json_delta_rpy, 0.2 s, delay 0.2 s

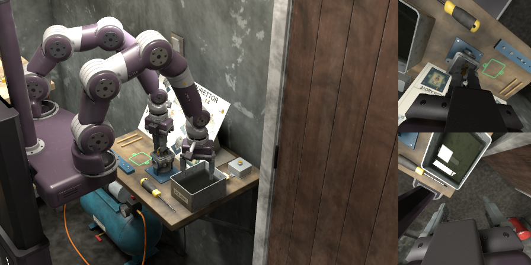R 372 -271 184, 1 0 -100, 70 -71 0, 79. L 418 2 123, 0 -1 -100, -35 94 -1, 17. Base. Camera -500 -1341 1255, 53 64 -55, 77 -63 0

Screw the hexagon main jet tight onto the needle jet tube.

{"right": {"position": {"x": -0.4, "y": 0.1, "z": 0.2}}, "left": {"position": {"x": -0.6, "y": -0.2, "z": -0.4}, "rotation": {"roll": -0.2, "pitch": 0.0, "yaw": 25.0}}}
